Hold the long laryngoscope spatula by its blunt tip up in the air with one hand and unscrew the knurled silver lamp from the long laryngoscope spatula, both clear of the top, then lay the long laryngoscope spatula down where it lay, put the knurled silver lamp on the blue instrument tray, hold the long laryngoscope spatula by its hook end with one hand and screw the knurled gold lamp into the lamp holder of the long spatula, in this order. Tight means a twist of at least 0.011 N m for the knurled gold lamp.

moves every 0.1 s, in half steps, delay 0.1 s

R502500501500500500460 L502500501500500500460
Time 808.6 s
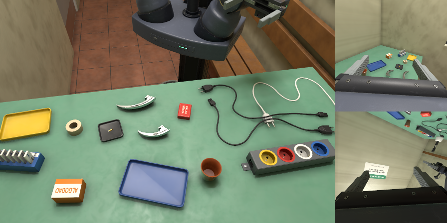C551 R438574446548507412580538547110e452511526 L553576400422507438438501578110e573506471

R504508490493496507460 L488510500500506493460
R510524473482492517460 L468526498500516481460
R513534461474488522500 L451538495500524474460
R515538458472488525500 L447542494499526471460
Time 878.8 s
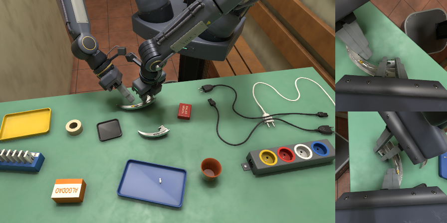C551 R474651387561575474512459409000e423555458 L486655395488597520571495570019e551546394

R507496493534494503500
R507496493534494503500
R507494493534494503500
R507494493534492503500
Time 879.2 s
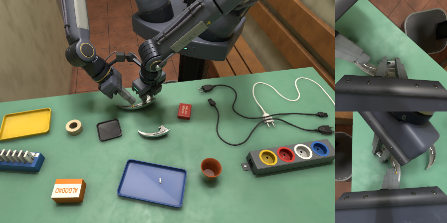C551 R475650385560580496517483403000e432557449 L486655395488597520571495570019e551546394

R506494494531494503500
R504496498518496502500
R502498501
R501498503500500500500
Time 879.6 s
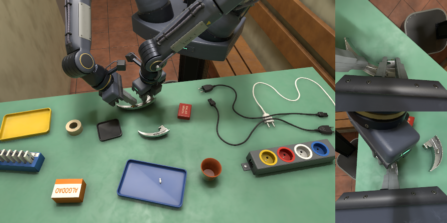C551 R476649384558580512520500402000e437561444 L486655395488597520571495570019e551546394

hold
hold
R502502501500500500500
R502506501
R502506501
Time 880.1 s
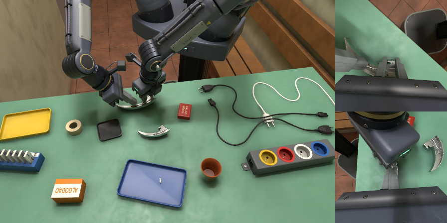C551 R476650384558580512520500402000e438561444 L486655395488597520571495570019e551546394

R501506498
R502506497
R502508494
R503508492
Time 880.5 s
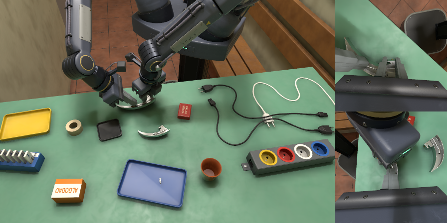C551 R476650384558580513521501402000e438562443 L486655395488597520570494571019e550546393

R503508492
R503508492
L501502506
hold
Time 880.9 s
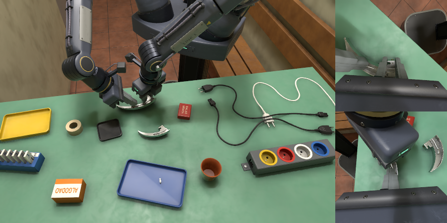C551 R476650383559580514521501402000e438563443 L486655395488597520570494571019e551546393

hold
R499504497
R500500500 L501502506500504500514
R499494502
R494484501499502502528
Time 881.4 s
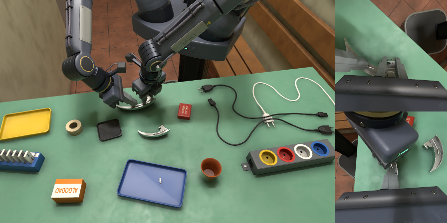C551 R476650383558580513521501402000e438562443 L486655395488597520570494571019e551546394

R484460499
R472440496
R464430494
R463432495e501480510 L502496501
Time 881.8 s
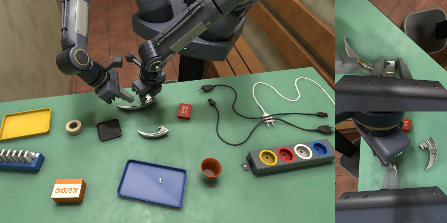C551 R472641382558581512520501402002e437557446 L486656395488597520571494570033e550546394

R464432496 L504482498
R467436496 L506462494
R479460499 L508440491
L510424488
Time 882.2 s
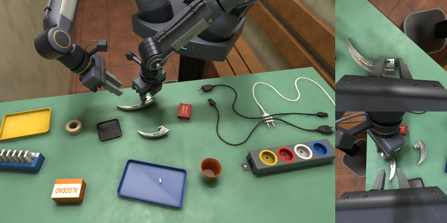C551 R465628381558581512520501402028e437554448 L486651394488597520571494570033e553542396

R501498503 L511416483
L510422485
L508448491e521484508
hold
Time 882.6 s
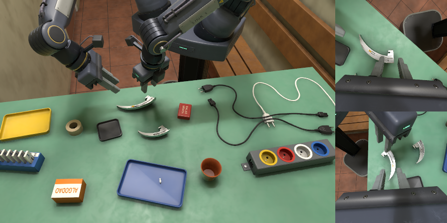C551 R465627381558581513520501402028e437554448 L488635391488597520571495570033e559536400

L502498501
L499500502
hold
hold
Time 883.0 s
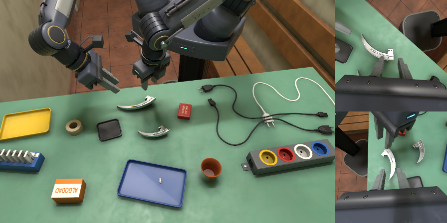C551 R464627381558580513520501402028e437554448 L489634391488597520571494570033e560536399

hold
hold
hold
hold
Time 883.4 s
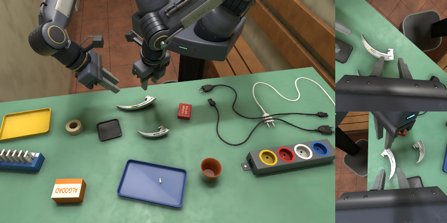C551 R465627381558581513520501402028e437554448 L489634391488597520571494570033e560536399

hold
hold
hold
hold
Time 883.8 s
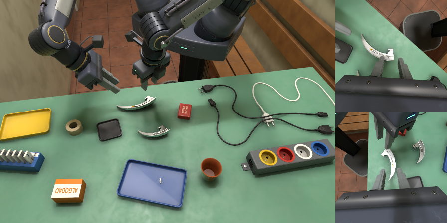C551 R465627381558581513520501402028e437554448 L489634391488597520571494570033e560536399

done
